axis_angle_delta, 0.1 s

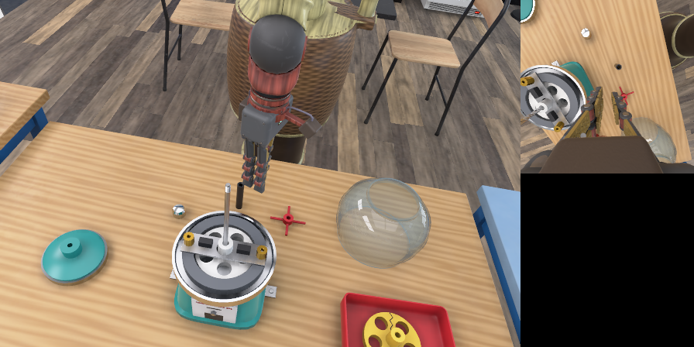R 564 52 891, 1 -1 -100, -97 25 -2, 17. Base. Camera 1051 135 1422, -68 -11 -73, -26 96 9

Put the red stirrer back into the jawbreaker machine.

position: -2.5 2.9 -5.1; rotation: 0.04 0.05 1.00 11.5
base: 0.0 0.0 0.0
